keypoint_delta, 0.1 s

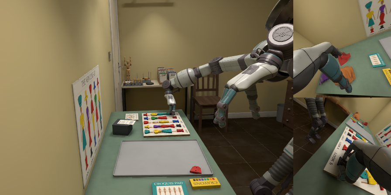R 199 632 1751, 0 100 -3, 2 -3 -100, 16, tips 24 34 133, 25 85 135, 9 55 82. L 277 242 640, -2 100 -1, 93 3 36, 119, tips 22 14 152, 30 -130 154, 6 -130 154. Base. Camera 645, -1 26 96, 100 2 0

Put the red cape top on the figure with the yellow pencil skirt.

R500491500t500500500i501499500m500499506 B500500500
